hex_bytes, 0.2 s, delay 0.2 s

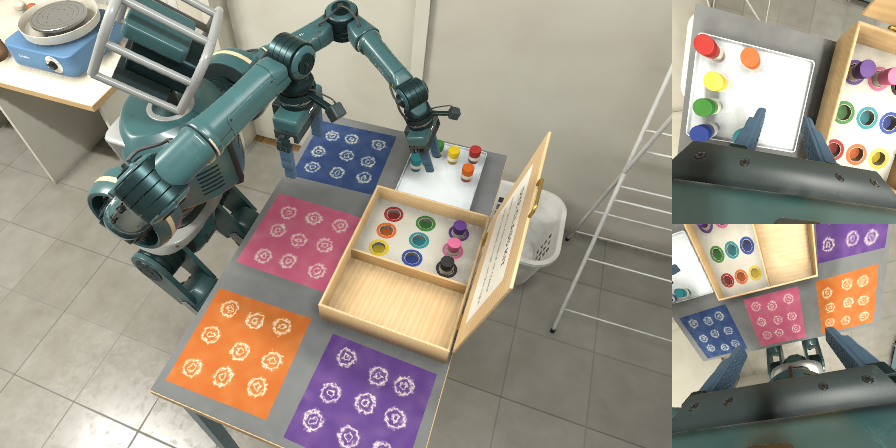R -94 687 708, 0 100 0, -39 0 -92, 110. L 208 971 948, 31 94 -13, -39 0 -92, 50. Base. Camera 1091, -4 79 61, 100 5 0

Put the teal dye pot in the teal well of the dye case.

8008008008008008000007076FB7FD8008008008A9800800800
